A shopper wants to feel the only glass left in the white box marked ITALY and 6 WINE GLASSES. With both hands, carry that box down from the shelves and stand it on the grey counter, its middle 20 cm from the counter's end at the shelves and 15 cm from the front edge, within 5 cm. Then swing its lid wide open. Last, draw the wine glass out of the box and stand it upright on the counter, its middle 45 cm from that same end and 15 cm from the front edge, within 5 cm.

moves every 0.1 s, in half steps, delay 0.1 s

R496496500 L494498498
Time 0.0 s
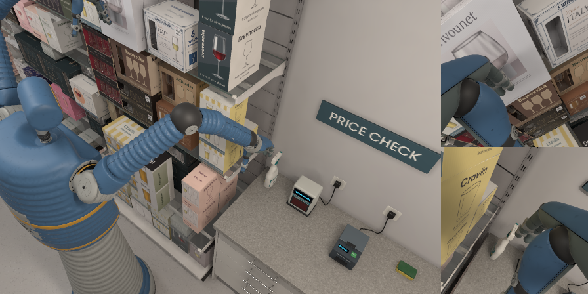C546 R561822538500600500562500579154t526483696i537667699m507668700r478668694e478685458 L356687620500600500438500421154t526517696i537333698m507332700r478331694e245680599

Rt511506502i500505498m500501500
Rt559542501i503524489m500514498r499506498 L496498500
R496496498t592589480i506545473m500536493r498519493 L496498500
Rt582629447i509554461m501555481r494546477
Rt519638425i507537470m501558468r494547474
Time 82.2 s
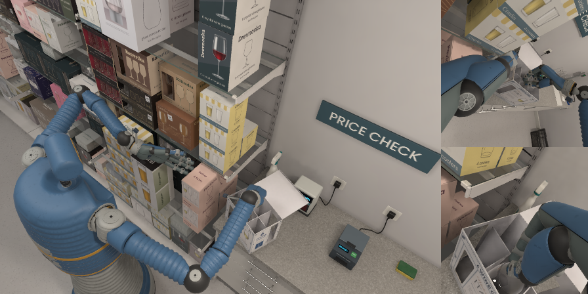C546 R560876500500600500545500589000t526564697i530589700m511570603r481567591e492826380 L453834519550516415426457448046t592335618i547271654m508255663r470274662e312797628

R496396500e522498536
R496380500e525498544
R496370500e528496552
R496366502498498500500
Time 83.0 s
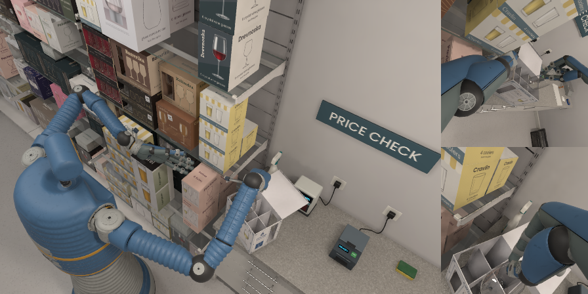C546 R560839500500600501544499590000t526564697i530589700m511572601r481569590e498822392 L453834519550516415426457448046t592335618i547271654m508255663r470274662e312797628

R496386500
R500402498498502500500
R506414494498504500500
R517428489498508498500
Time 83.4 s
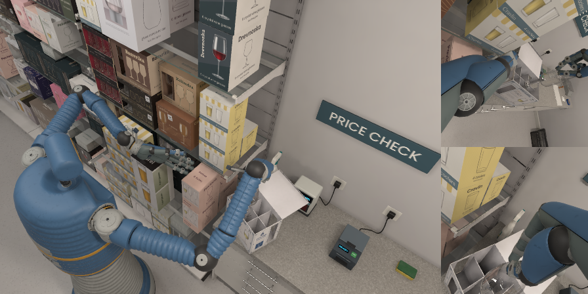C546 R560822500499600500544500590000t526564697i530589700m511572601r481569590e501816400 L453834519551516415426457448046t592335618i547271654m508255663r470274662e312797628

R529438484498512498500
R542454477498516498500
R554468472500520498500
R567480467500524498500
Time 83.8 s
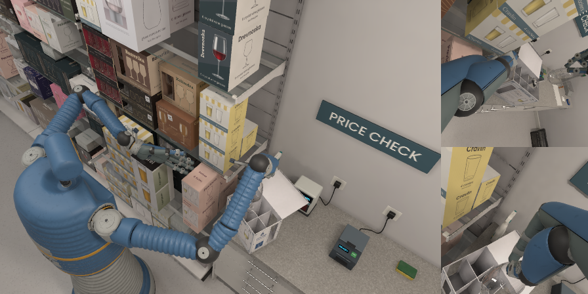C546 R566813498499600500550500586000t526564697i530589700m511572601r481569590e501812405 L453834519551516415426457448046t592335618i547271654m508255663r470274662e312797628

R579490460500528498500
R592496452498534498500e504488526
R606498445498538498500e506486534
R617500440498542496500e507484541
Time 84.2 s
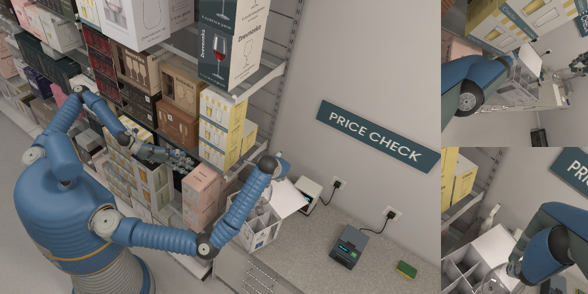C546 R580812491498600500563501577000t526564697i530589700m511572601r481569590e502809408 L453834519551516415426457448046t592335618i547271654m508255663r470274662e312797628

R621502438498542496500e507478547
R623502437498544496500e506472557
R623500437498544494500e505464565
R619500440498544494500e503458576
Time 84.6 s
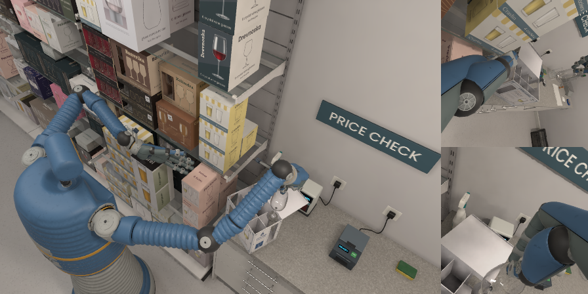C546 R600813481497600501579502561000t526564697i530589700m511572601r481569590e503804416 L453834519551516415426457448046t592335618i547271654m508255663r470274662e312797628

R610500446497540492500
R596508451497536492500
R579518456495530492500
R567528461495528492500
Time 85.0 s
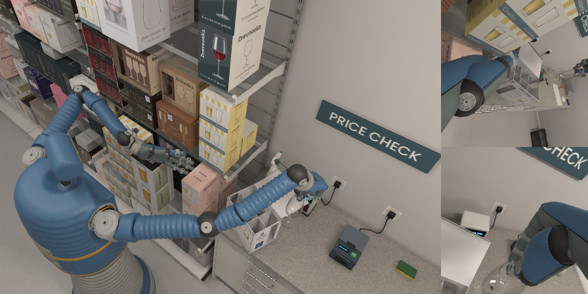C546 R618814473496600502590503543000t526564697i530589700m511572601r481569590e502794429 L453834519551516415426457448046t592335618i547271654m508255663r470274662e311797628

R557544466495524492500
R546562473497520492500
R531578480497514492500
R519592485
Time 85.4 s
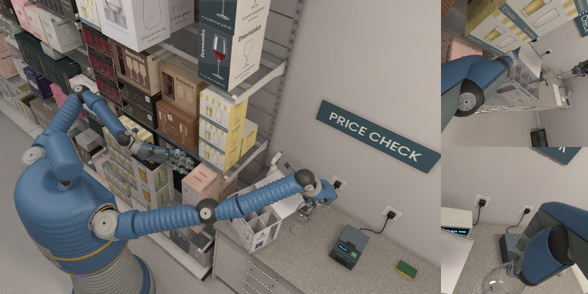C546 R628822468497600501595502531000t526564697i530589700m511572601r481569590e502794434 L453834519551516415426457448046t592335618i547271654m508255663r470274662e312797628

R507608490e523606437
R498620496e514606439
R492628499e510598445
R492634499e505582456
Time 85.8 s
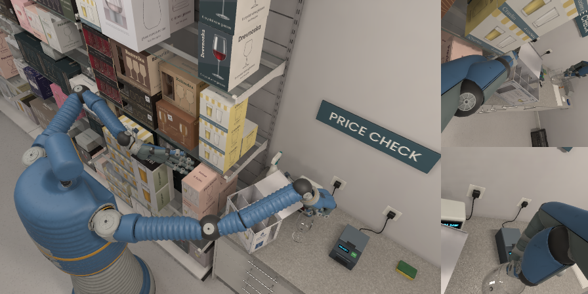C546 R631840467500600499596500529000t526564697i530589700m511572601r481569590e505812420 L453834519551516415427457448046t592335618i547271654m508255663r470274662e311797628

R492636497e501574464
R492634497e500564474
R494626498e497560482
R494612498
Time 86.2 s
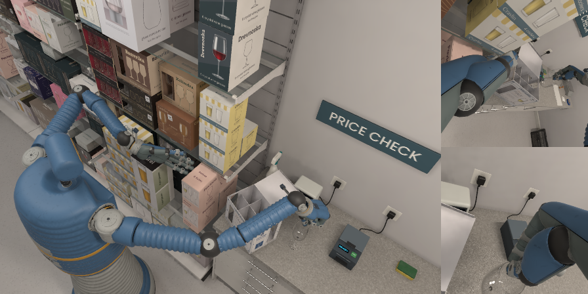C546 R631863467500600499596500529000t526564697i530589700m511572601r481569590e504823411 L453834519551516415426457448046t592335618i547271654m508255663r470274662e311797628

R494588500
R494566498
R494544500
R494528500
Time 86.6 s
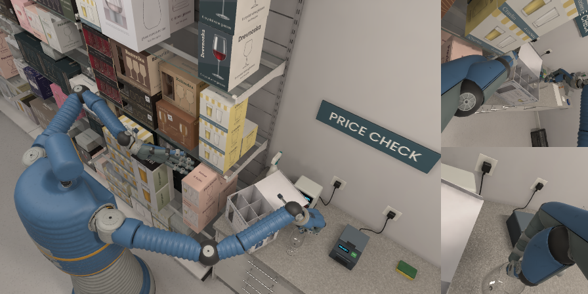C546 R631878467500600500596500529000t526564697i530589700m511572601r481569590e503828407 L453834519551516415426457448046t592335618i547271654m508255663r470274662e311797628

R494514500
R494504500
Rt502509497
hold
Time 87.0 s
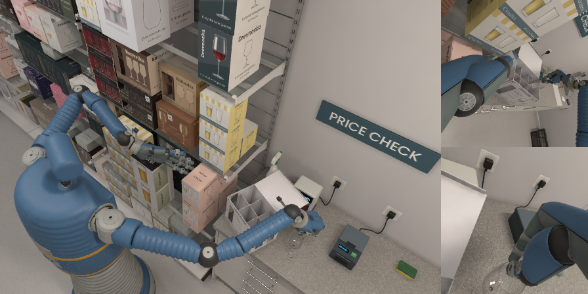C546 R630881467500600500596500529000t526565697i530589700m511572601r481569590e503829407 L453834519550516415426457448046t592335618i547271654m508255663r470274662e311797628

hold
Rt502508498
Rt501504499i501496499
Rt500499500i500501500
Rt500498500i500502500
Rt500497500i499503500
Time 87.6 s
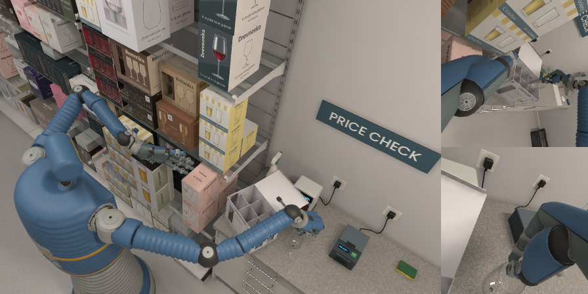C546 R630881467500600500596500529000t527563697i530590700m511572601r481569590e503829407 L453834519550516415426457448046t592335618i547271654m508255663r470274662e311797628

Rt500496500i499504500
Rt500492500i499507500m500498504r500498505
Rt500492500m500499507r500498508
Rm500499513r500498508
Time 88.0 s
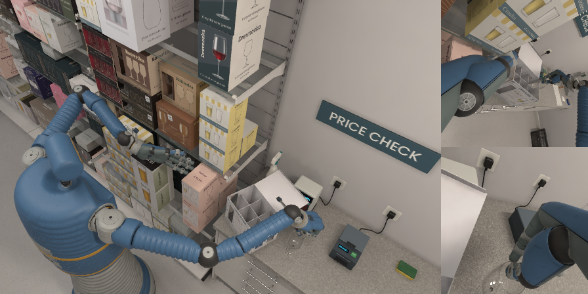C546 R630882467500600500596500529000t526557697i530595700m511571603r481568593e503829407 L453834519550516415426457448046t592335618i547271654m508255663r470274662e311797628

Rm500499510r500499509
Rt500498500m500501506r500498508
Rm500500504r500498507
Rm500500504
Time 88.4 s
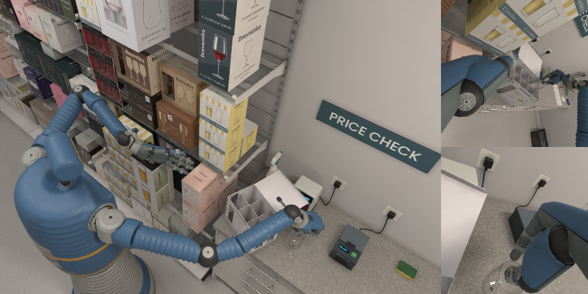C546 R630881467500600500596500529005t526553697i529598700m511570614r481565604e503829407 L453834519551516415426457448046t592335618i547271654m508255663r470274662e311797628

Rm500500503
Rm500500503
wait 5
R494494500
hold
hold
R494480500
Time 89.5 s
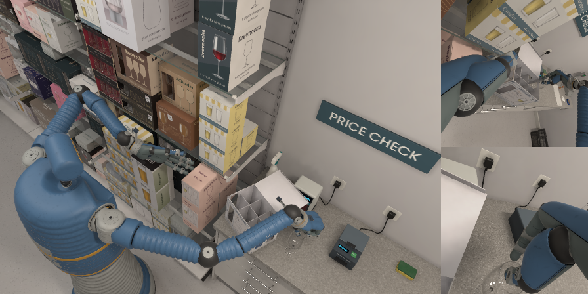C546 R630881467500600500596500529006t526552697i529598700m511570619r481564606e503829406 L453834519550516415426457448046t592335618i547271654m508255663r470274662e311797628

R494462500
R494440500
R494428500
R490426495
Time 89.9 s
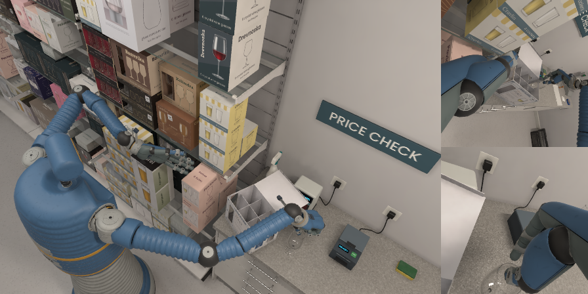C546 R630876466500600500596500529006t526552697i529598700m511570619r481564606e503826407 L453834519550516415426457448046t592335618i547271654m508255663r470274662e311797628

R487428491
R481434483e503486514
R476440474e500490502
R469448464e497498488
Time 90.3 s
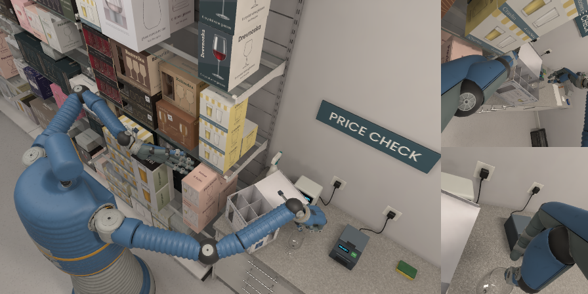C546 R629865465500600500596500529006t526552697i529598700m511570619r481564606e503823406 L453834519550516415426457448046t592335618i547271654m508255663r470274662e311797628

R461454455e492496473
R452452442
R443448432
R433442421
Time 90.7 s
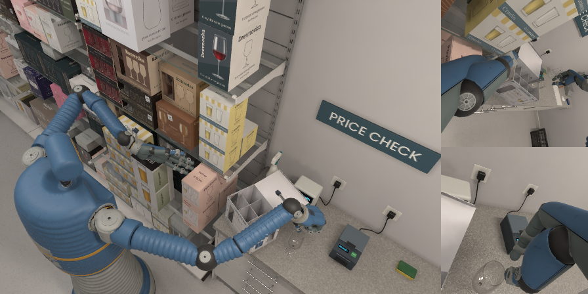C546 R623858458501600500596499529006t526552697i529598700m511570619r481564606e499823396 L453834519550516415426457448046t592335618i547271654m508255663r470274662e311797628

R428438415
R430440417
R437446423
R450456440
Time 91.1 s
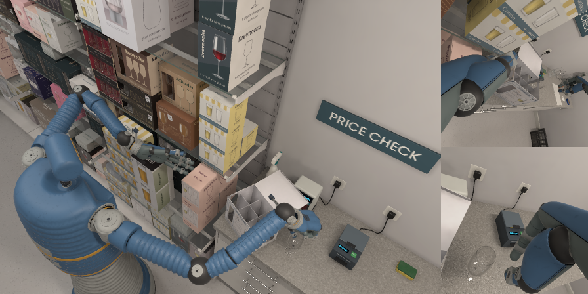C546 R613849444502600500596498529006t526552697i529598700m511570619r481564606e493822381 L452834519550516415426457448046t592335618i547271654m508255663r470274662e311797628

R463468455
R476478474
hold
hold
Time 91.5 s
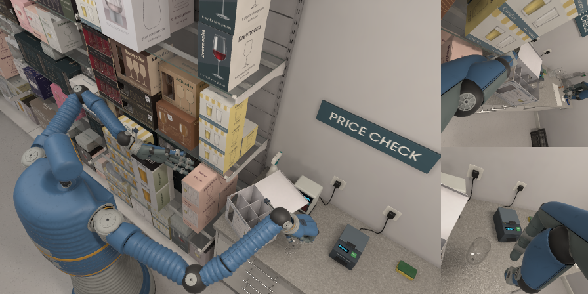C546 R607844437501600500596499529006t526552697i529598700m511570619r481564606e490822377 L453834519550516415426457448046t592335618i547271654m508255663r470274662e311797628

hold
hold
hold
hold
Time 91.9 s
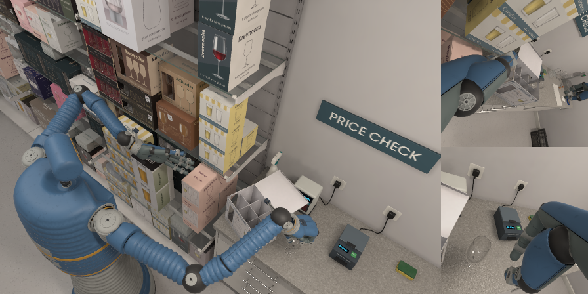C546 R607844437500600500596500529006t526552697i529598700m511570619r481564606e491822378 L453834519550516415426457448046t592335618i547271654m508255663r470274662e311797628

R496496500
hold
hold
hold
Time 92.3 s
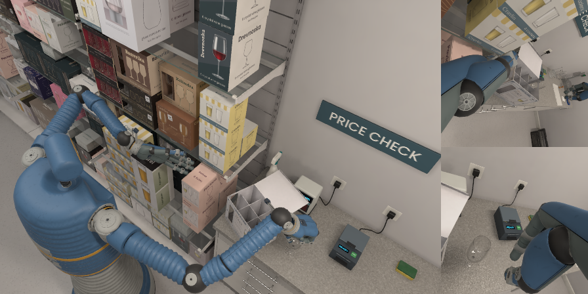C546 R607844437500600500596500529006t526552697i529598700m511570619r481564606e491822378 L453834519550516415426457448046t592335618i547271654m508255663r470274662e311797628

hold
hold
hold
hold
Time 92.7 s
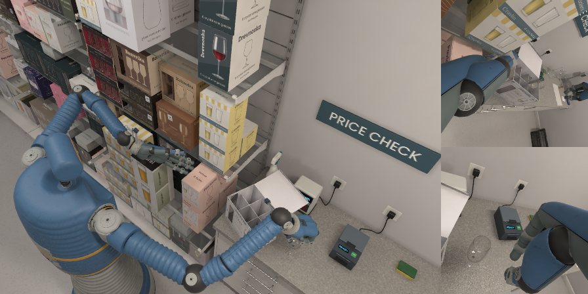C546 R607844437500600500596500529006t526552697i529598700m511570619r481564606e491822378 L453834519550516415426457448046t592335618i547271654m508255663r470274662e311797628

done
